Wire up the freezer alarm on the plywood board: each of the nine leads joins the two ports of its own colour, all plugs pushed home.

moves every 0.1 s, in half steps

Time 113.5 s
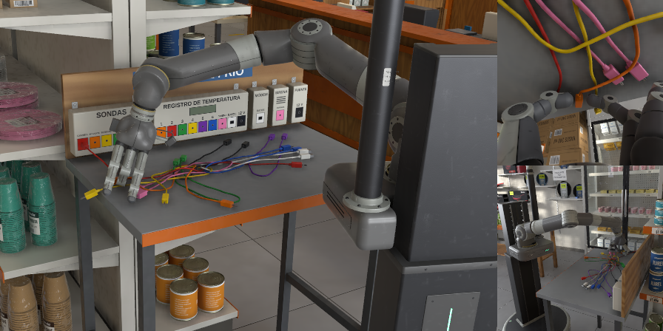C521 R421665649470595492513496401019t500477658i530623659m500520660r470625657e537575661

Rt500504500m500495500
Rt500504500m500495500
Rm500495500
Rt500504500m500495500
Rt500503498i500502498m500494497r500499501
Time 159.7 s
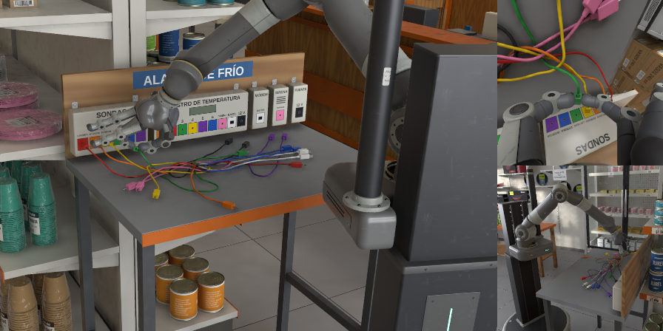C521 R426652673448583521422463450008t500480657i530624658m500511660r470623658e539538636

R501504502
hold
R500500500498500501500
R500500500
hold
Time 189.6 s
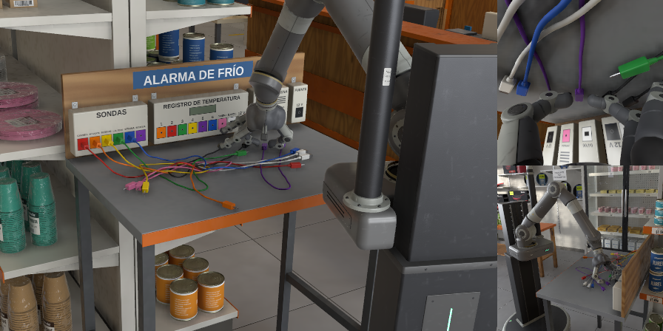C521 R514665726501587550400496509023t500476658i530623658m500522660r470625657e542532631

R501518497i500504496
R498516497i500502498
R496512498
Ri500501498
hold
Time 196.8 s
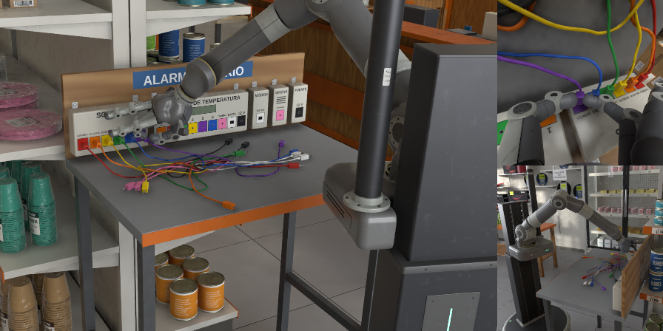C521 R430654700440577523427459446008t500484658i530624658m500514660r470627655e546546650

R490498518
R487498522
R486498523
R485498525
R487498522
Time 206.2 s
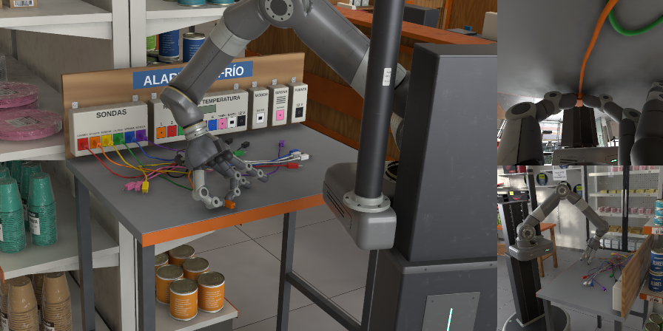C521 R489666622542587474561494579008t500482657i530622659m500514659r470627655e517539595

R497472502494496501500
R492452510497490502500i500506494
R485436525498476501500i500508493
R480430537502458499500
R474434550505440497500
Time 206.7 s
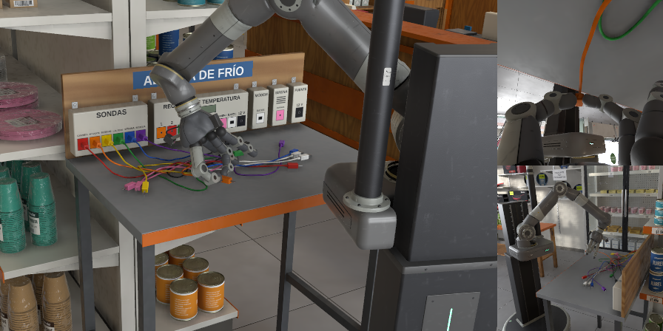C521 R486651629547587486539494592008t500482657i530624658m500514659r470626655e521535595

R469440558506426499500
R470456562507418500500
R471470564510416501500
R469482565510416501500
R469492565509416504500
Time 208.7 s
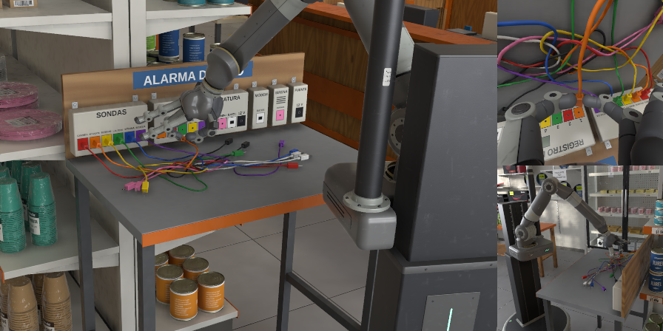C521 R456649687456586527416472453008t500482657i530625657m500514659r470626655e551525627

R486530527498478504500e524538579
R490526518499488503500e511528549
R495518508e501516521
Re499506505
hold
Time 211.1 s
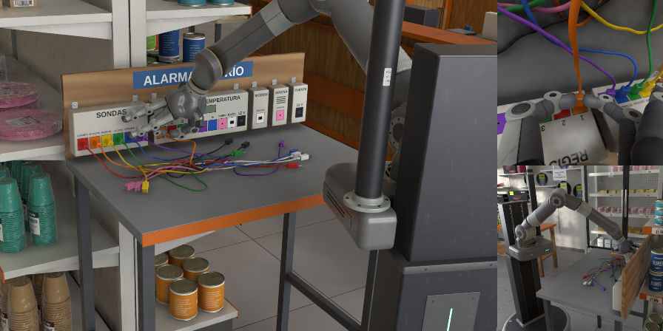C521 R443654709452584525421471446008t500482657i530625657m500514659r470626655e547543648

R488500519
R486498520
R486498520
R486498520r500503497
hold
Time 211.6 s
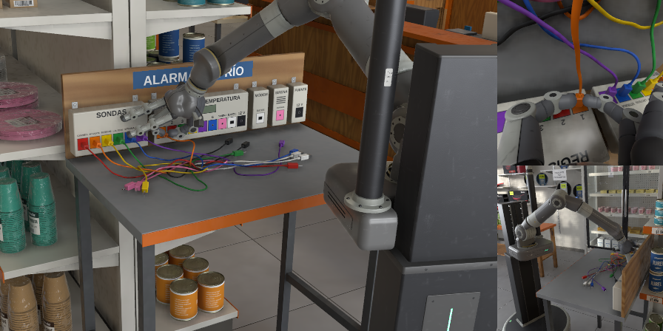C521 R442655710451584524422471445008t500482657i530625657m500514659r470627655e547545650

hold
Rt500511494m500481489
R487498517t500500501i500501500m500499500r500498502
R490498515t500498500m500501500r500498502
R493498511t500497500m500502500
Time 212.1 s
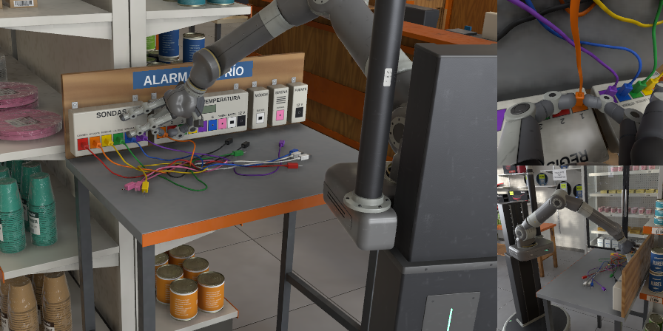C521 R441654711451584525423471444011t500481657i530625657m500515660r470629653e547545650

R496498505t500496500m500503500
R500498500t500495500m500506500r500498502
R502496499t500495501r500497503
R504494495t500498501r500497503
R508488490t500500501m500501500
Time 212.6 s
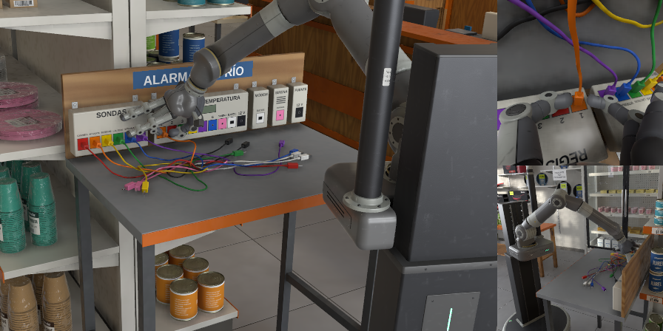C521 R441654710451584525422471444023t500475657i530625657m500521660r470627655e548544650

R513480483r500499501
R521470473497504499500r500498502
R530462468499508498500r500499501
R545462466501522497500
R558466468501536495500
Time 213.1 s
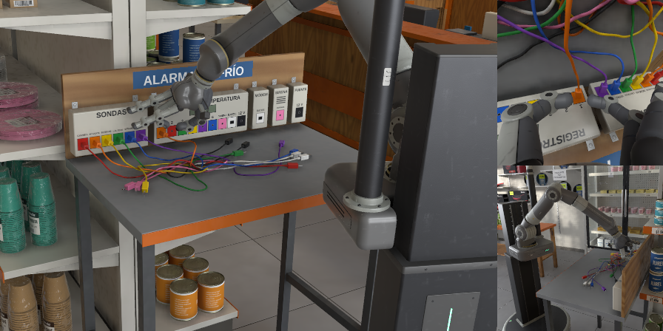C521 R449646703454584529417471452022t500476658i530625657m500522660r470625657e550533639

R565476476503546493500
R566486486503550493500e471462408
R567490488502552492500e479476429
R574494491501558490500e477486437
R577496489501562490500
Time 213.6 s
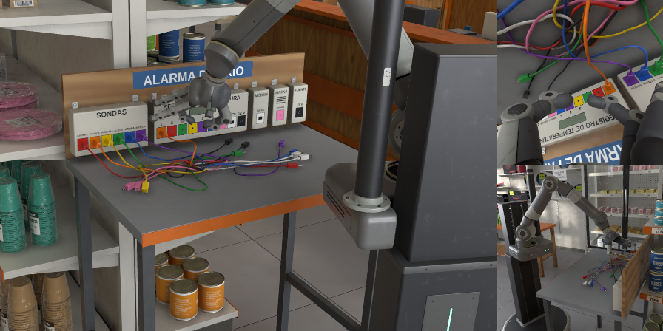C521 R469641699477585547403477496022t500476658i530625657m500522660r470625657e545523616

R583498488501568490500
R595500488500576488500
R601500486497580488500
R603502485495582487500
R605506484493584488500
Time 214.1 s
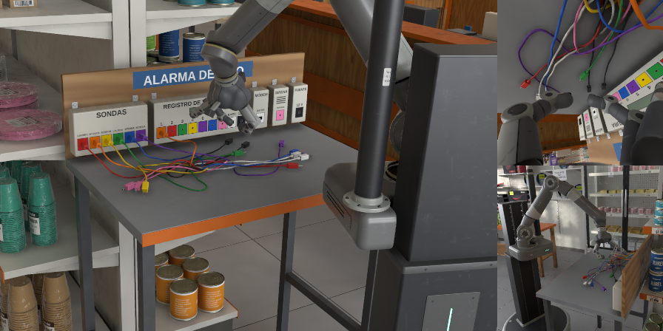C521 R496641695520587546423485562022t500476658i530625657m500522660r470625657e539523607

R605510484491584489500
R601512486492580491500
R591514488491570493500
R573514489492556495500
R550512494493540497500
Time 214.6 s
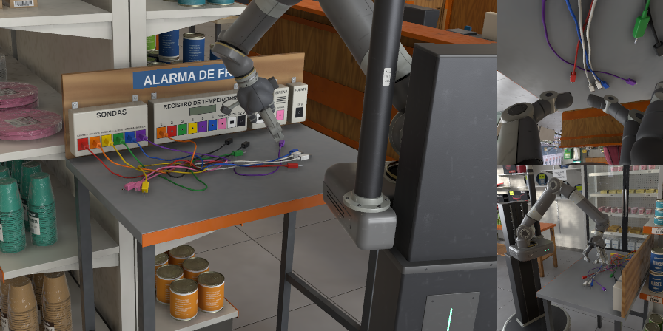C521 R522644691547587515480494598022t500476658i530625657m500522660r470625657e536528614

R527508495496524498500
R512506497
R504502500499502498500
hold
hold
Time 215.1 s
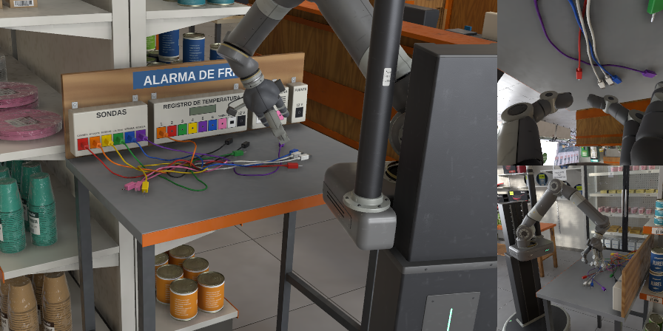C521 R526645690549587508491496600022t500476658i530625657m500522660r470625657e535529616

R503510501
R507522500
R514540501
R521552499
R519556500
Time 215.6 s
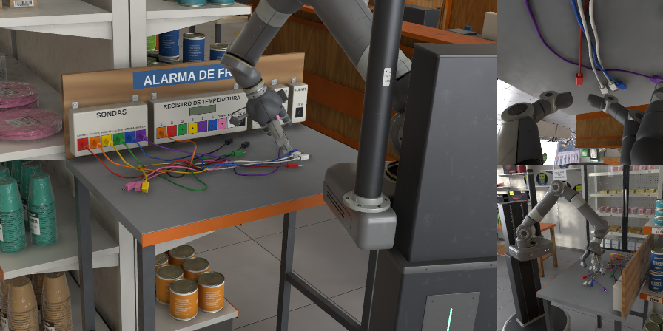C521 R529654690550586508491497600022t500476658i530625657m500522660r470625657e533532619

R515552502
R512544500
R504532500
R500526500
R498520501
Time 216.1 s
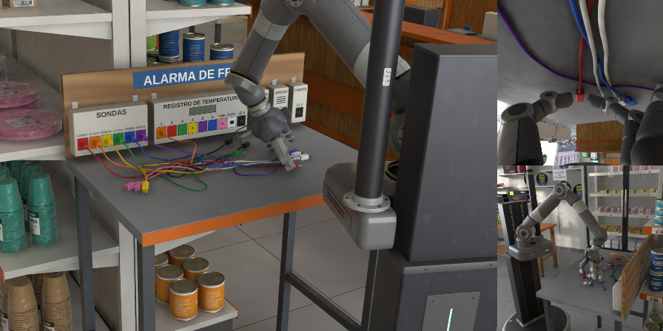C521 R531665690550586508491497600022t500476658i530625657m500522660r470625657e530537622

R498514501
R500508500
Ri500498502
hold
Ri500497502
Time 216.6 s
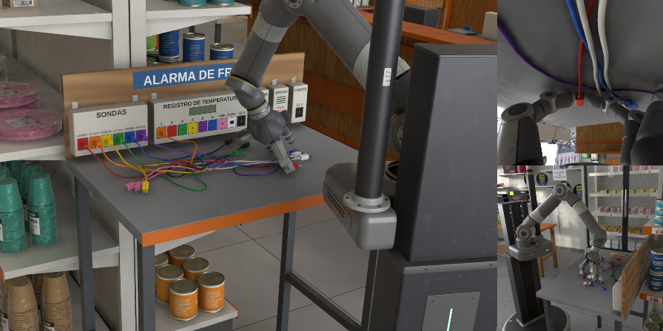C521 R531666691549587509491495599022t500476658i530627655m500522660r470625657e529537622

hold
Ri500498502
Rt500504500i500497502m500496500
R500506500497498499500i500498502m500495500
Rt500504500
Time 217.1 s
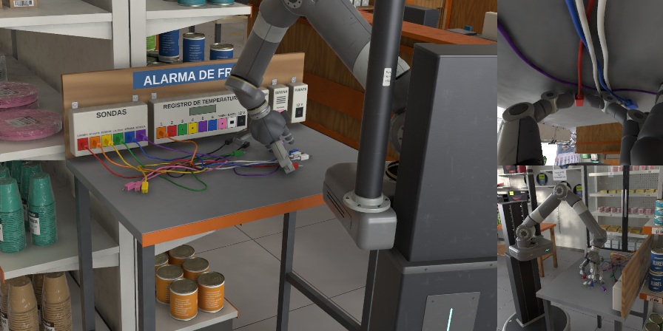C521 R531667691549587509491495599017t500479657i530627654m500519660r470625657e529537622

R500504500t500503500m500495500
Rt500503501m500495500
Rt500498501m500499500
Rt500506497i500494505m500488493r500498502
Rt500515491i500493506m500475483r500495504
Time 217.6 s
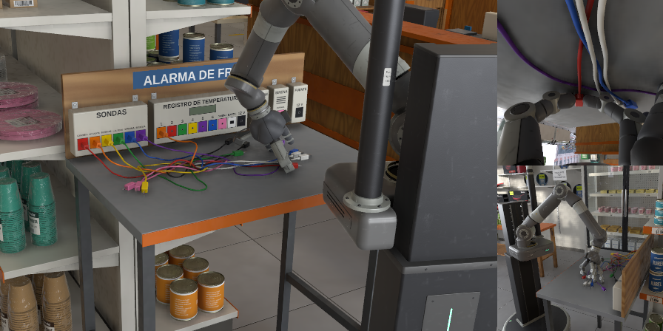C521 R531667691549587509491495599010t500481657i530627655m500514659r470624658e529537622

Rt500521486m500468475r500491507
Rt500520487i500493506m500470477r500492506
Rt500521487m500468476r500492506
Ri500493506r500492505
Rm500467476r500492505
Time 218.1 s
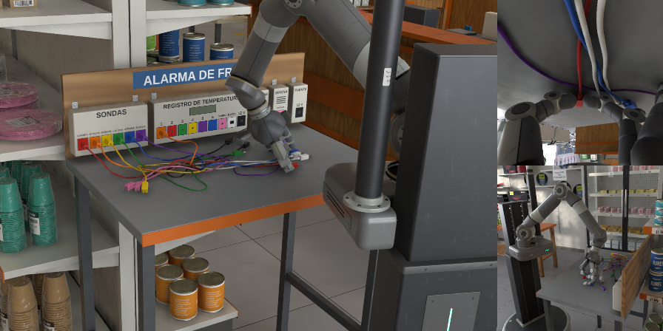C521 R531667691549587510490494599008t500482656i530626656m500514659r470610668e529537622

Ri500501500r500509493
Rr500516488
Ri500499500r500515488
Ri500497502r500508493
hold
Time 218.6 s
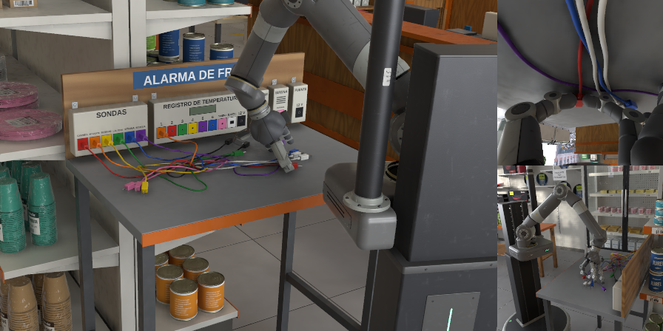C521 R531667691549587509490495599008t500482656i530627654m500514659r470625656e529537622

Ri500494505
Ri500493506
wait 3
R502498496
R501490497
R496472498496498498500
R489456497499494498500i500503498
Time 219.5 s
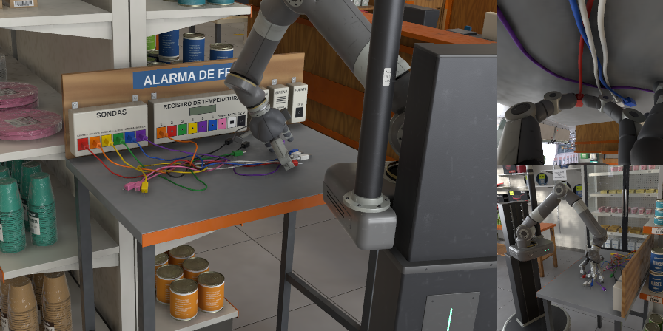C521 R530664691549587509490496599008t500482656i530621659m500514659r470626656e530536621

R476438491503480501500
R465428484504464502500
R452428478508448505500
R444438473511434507500i500499500
R438454467511426510500
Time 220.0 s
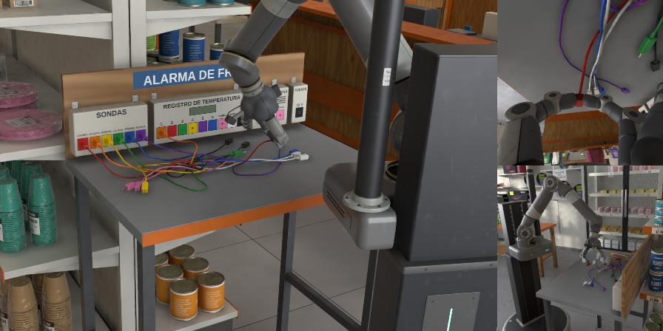C521 R519646686537587532452488587008t500482657i530626655m500514659r470626656e542521606

R437470468509422511500
R438484470507422512500
R435494469505422513500
R433500473502422515500
R433504482500424516500
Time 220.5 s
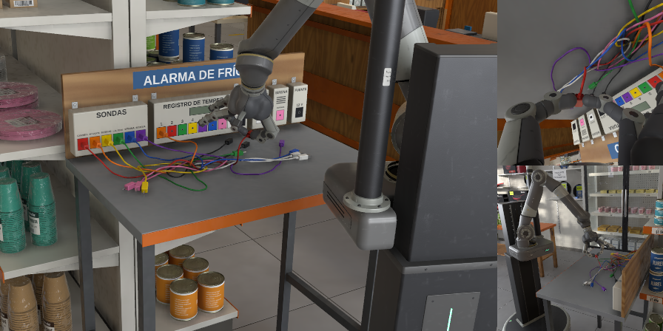C521 R500642678493586550407476528008t500482657i530625656m500514659r470626656e558512598

R449504496498446513500
R465504504498468508500e503502517
R470506508499476505500e498504520
R472506507499476505500e504504530
R475504508499478505500e511504538
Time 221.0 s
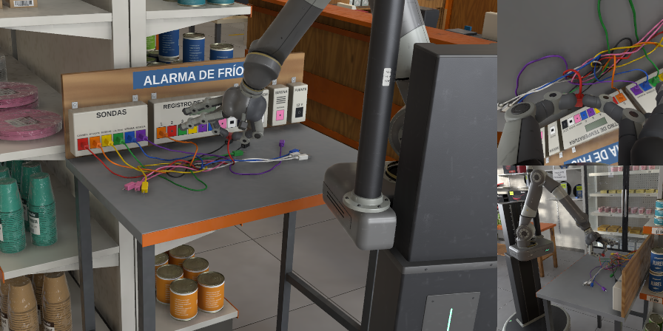C521 R488643678469585542405469493008t500482657i530625656m500514659r470626655e560512603

R475504508499478505500e515506545
R470506513499478505500e516510551
R468506517498480504500e516514558
R469508518496480505500e518516561
R469506518497480507500e519518563
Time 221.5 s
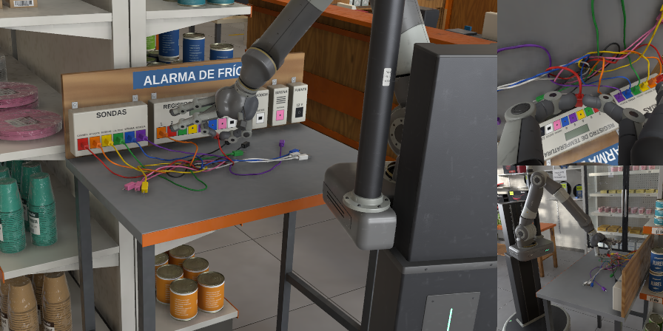C521 R479644681458585533410465475008t500482657i530625656m500514659r470626655e563515617

R467506519498480504500e520520565
R463510524498478504500
R448518538497474507500
R441526549497472507500
R450530546496478505500
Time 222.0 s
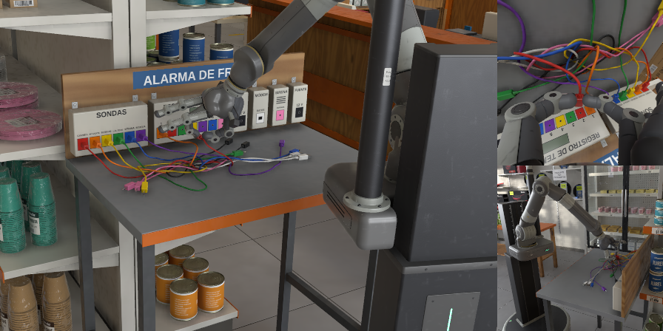C521 R466648690449583520419461455008t500482657i530625656m500514659r470626655e568526641

R467528531498486504500
R484522516
R494516506
R498508501
hold
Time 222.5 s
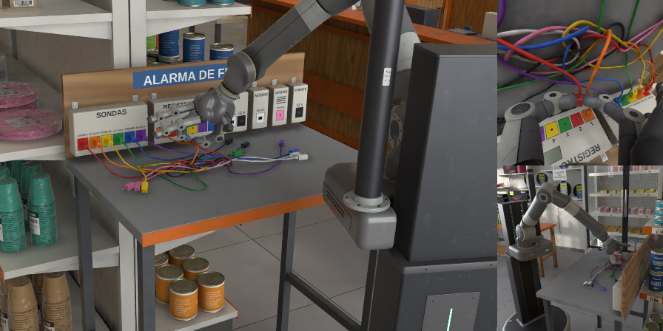C521 R461654694446583516423460451008t500482657i530625656m500514659r470626655e567534650

hold
hold
hold
hold
hold
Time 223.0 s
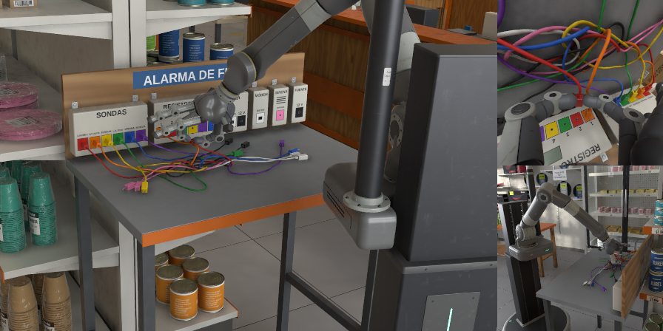C521 R461654694446583516423460451008t500482657i530625656m500514659r470626655e567534650

hold
hold
hold
hold
hold
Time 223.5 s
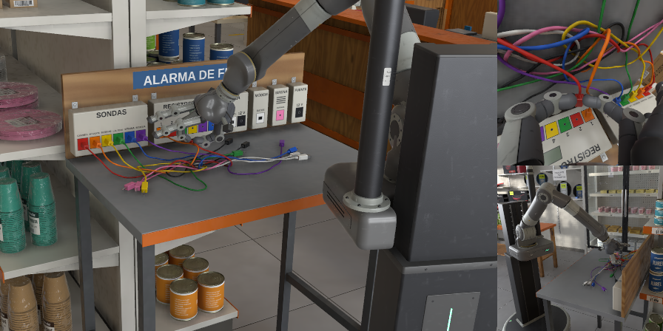C521 R461654694446583516423460451008t500482657i530625656m500514659r470626655e567534650

hold
hold
R491502517503500501500
R480504533505500504500
R473504544506502506500
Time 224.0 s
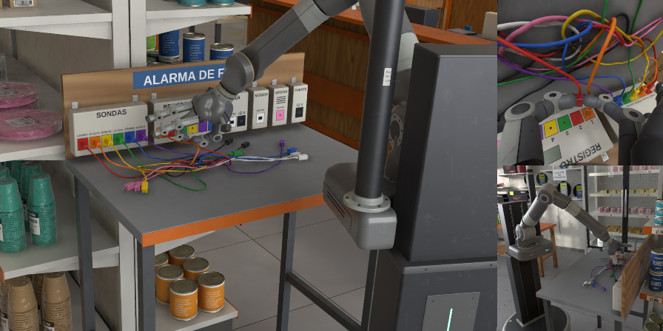C521 R459654698445582518423459450008t500482657i530625656m500514659r470626655e566536651

R471504550509502507500
R473502544508502505500
R478502537
R484498528503500501500
R489498521
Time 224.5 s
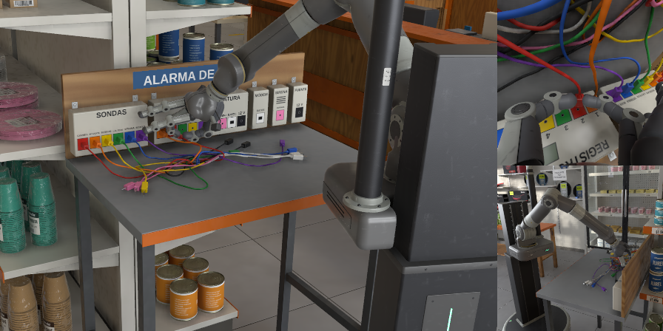C521 R452655709443579522424459449008t500482657i530625656m500514659r470626656e562542656

R492498514501502502500
R493500511
R491500512
R490500515
R488498519
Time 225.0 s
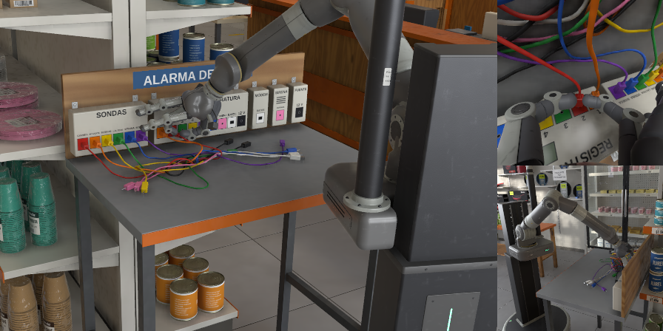C521 R450655712443579522424459450008t500482656i530625656m500514659r470626655e561545657

R487500522
R486498523
R485498525
R484500521
R487498517r500499501
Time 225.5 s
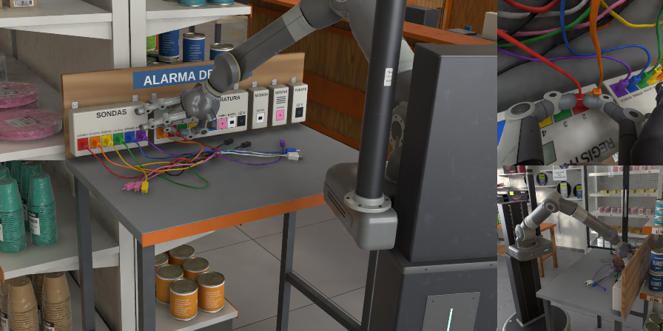C521 R449655714442579522425459448008t500482656i530625656m500514659r470627655e561547659

Rr500497504
Rr500494506
hold
hold
R484498521
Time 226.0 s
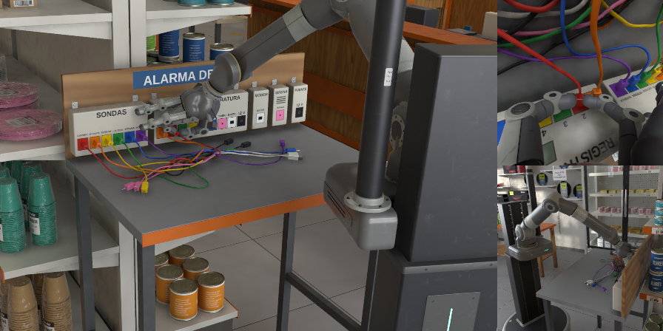C521 R449655714442578522425459448008t500482656i530625656m500514659r470626656e561547659

R484498524499504498500
hold
R482498525
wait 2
R484498524t500511494m500481489r500501499
R486498523t500500501m500499500r500501500
R486498520t500499500m500501500r500500501
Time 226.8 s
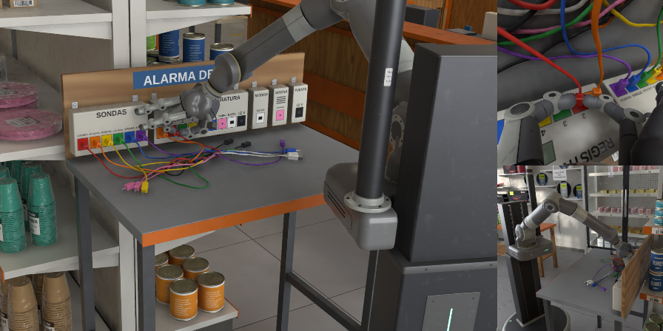C521 R448655715441578522426459446010t500481656i530625656m500515659r470626656e561547659

R489500516t500497500m500502500r500500501
R492500510t500496500m500502500r500499501
R496498505t500495500i500500501m500505500
R498496501t500497501m500506500
R500492496493508497500
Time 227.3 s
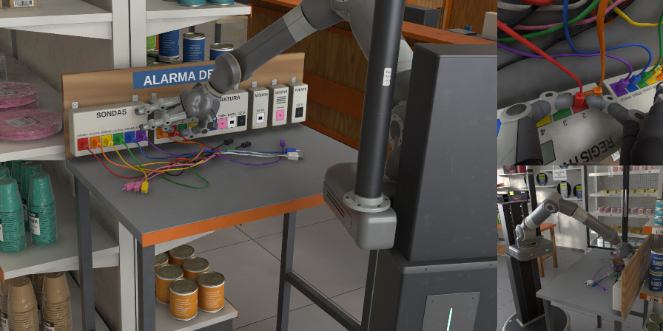C521 R448654715441578522426459446021t500477657i530625656m500521659r470626656e562547659

R506486487m500502500r500498501
R514478480496506498500t500500501m500500501
R524466470499506498500
R537460464500510496500r500501499
R552462467503520489500
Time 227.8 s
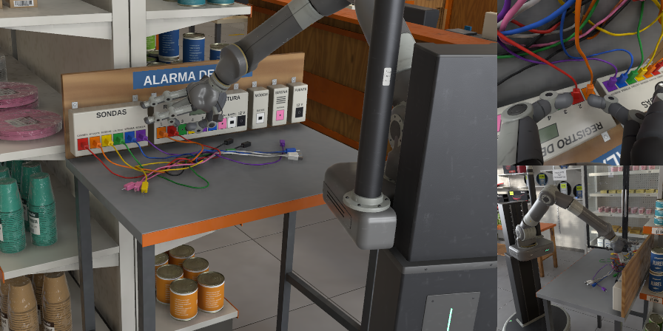C521 R455646708445579526422461451023t500476658i530625657m500522660r470624657e564537651

R564466471505532485500e467422394
R565474480506536483500e461438395
R563486488505538481500e457460409
R559496493503538482500e461474426
R559498493503538482500e468484442
